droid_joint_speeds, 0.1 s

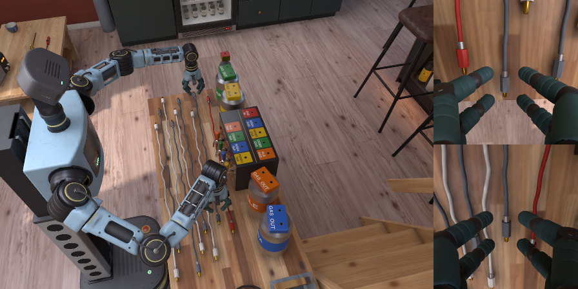R joints 51 33 -54 92 58 -101 48, 500 -162 68, 0 1 -100, 100 -4 0, 27, tips 19 -21 131, 19 21 131, -19 21 131, -19 -21 131. L joints 64 58 -64 58 78 -85 -6, 526 499 68, 0 -1 -100, -100 4 0, 26, tips 19 21 131, 19 -21 131, -19 -21 131, -19 21 131. Torso joints 696. Base. Camera 399 -797 1206, 11 63 -77, 98 -21 -3

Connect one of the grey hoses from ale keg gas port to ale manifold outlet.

[-0.08, 0.01, -0.04, -0.06, -0.06, 0.12, -0.05, 0.78, 0.000, 0.021, -0.005, 0.000, -0.028, -0.004, 0.000, -0.028, -0.004, 0.000, 0.028, -0.004, -0.08, -0.05, -0.02, -0.07, 0.00, 0.11, -0.02, 0.78, 0.000, -0.021, -0.005, 0.000, 0.022, -0.005, 0.000, 0.022, -0.005, 0.000, -0.022, -0.005, -0.001, 0.000, 0.000, 0.00]
